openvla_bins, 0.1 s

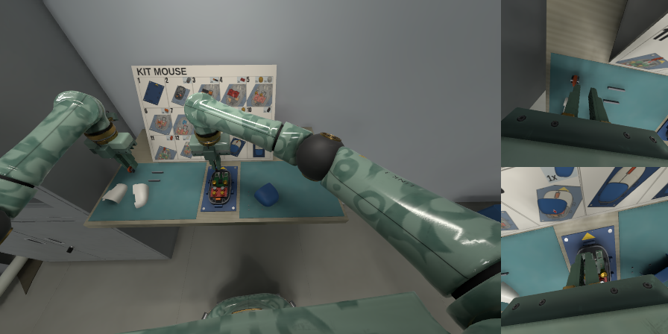R -115 -4 565, 0 64 77, 100 -4 3, 5. L -412 -9 570, 1 64 77, 100 1 -2, 17. Base. Head -6 51. Camera 487, 0 -63 -77

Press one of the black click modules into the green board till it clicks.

128 129 129 128 128 129 0 123 127 129 128 127 127 40 128 128 128 128 128
